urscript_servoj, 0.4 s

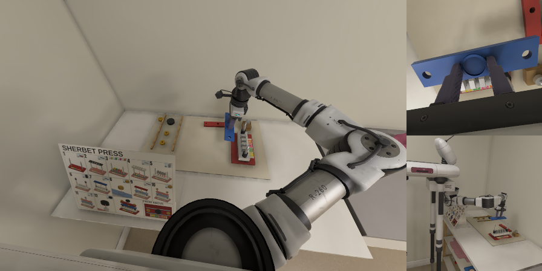R joints 62 99 -90 103 -76 84 -49, 736 -60 984, 0 12 -99, 100 0 0, 37. Torso joints 674. Base. Head 7 50. Camera 247 9 1462, 64 8 -77, 12 -99 0
servoj([1.0741, 1.7258, -1.5653, 1.7920, -1.3315, 1.4642, -0.8639])
rq_move(168)
set_torso([0.674])
set_base([0.000, 0.000, 0.0000])
set_head([0.1216, 0.8713])

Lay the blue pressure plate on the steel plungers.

servoj([1.1935, 1.7547, -1.5914, 1.7918, -1.3858, 1.4987, -0.9926])
rq_move(255)
